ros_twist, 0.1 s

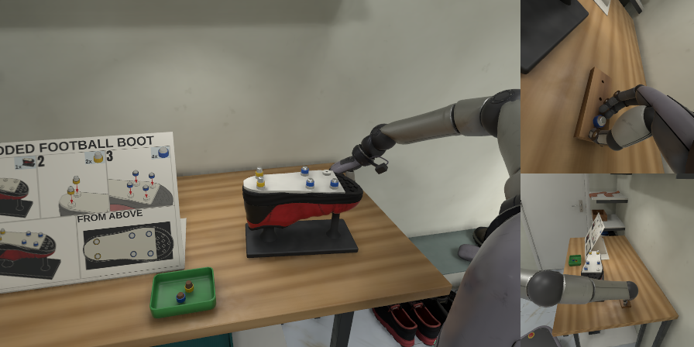R 517 -415 28, 0 0 -100, 85 53 0, 27, tips 12 20 104, 20 59 105, 5 59 105, -8 34 55. Base. Camera 101 304 510, 64 -61 -47, -70 -72 0

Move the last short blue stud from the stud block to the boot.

twist: {linear: {x: 0.000, y: 0.000, z: 0.000}, angular: {x: 0.00, y: 0.00, z: 0.00}}
gripper: {position: 0.020}
thumb: {thumb_x: 0.000, thumb_y: -0.060, thumb_z: 0.000}
index: {index_x: 0.000, index_y: 0.060, index_z: 0.000}
middle: {middle_x: 0.000, middle_y: 0.070, middle_z: 0.000}
ring: {ring_x: 0.000, ring_y: 0.000, ring_z: 0.000}
cmd_vel: {linear: {x: 0.000, y: 0.000}, angular: {z: 0.00}}
